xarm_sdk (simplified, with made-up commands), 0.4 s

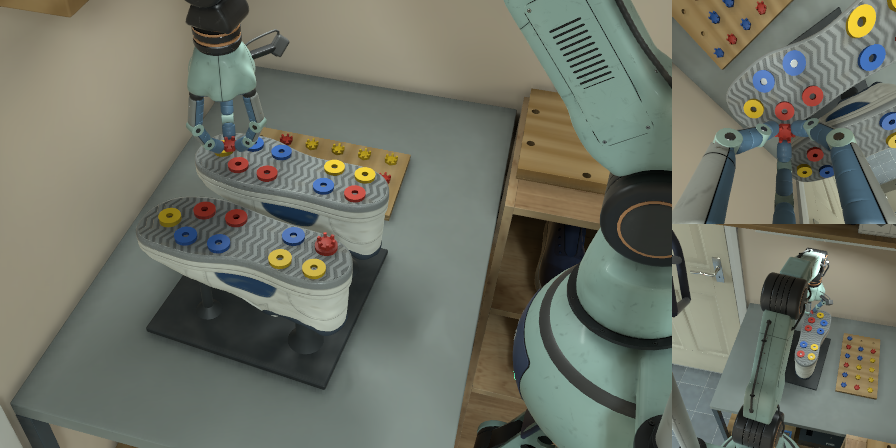R 531 -44 246, 0 -1 -100, -40 91 -1, 17, tips 0 -15 147, 15 9 146, -15 9 147. Base. Camera 144 714 895, 21 -69 -70, -95 -30 1
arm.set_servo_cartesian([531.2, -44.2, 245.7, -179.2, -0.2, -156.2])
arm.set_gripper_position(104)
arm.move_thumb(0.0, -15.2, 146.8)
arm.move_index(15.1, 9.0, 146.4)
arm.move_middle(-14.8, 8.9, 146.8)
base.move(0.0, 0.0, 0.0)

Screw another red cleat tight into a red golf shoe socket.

arm.set_servo_cartesian([530.1, 44.0, 234.4, -179.7, 0.0, -133.0])
arm.set_gripper_position(17)
arm.move_thumb(0.0, -11.8, 145.7)
arm.move_index(11.6, 6.1, 145.2)
arm.move_middle(-11.0, 6.2, 145.2)
base.move(0.1, 0.0, 0.0)
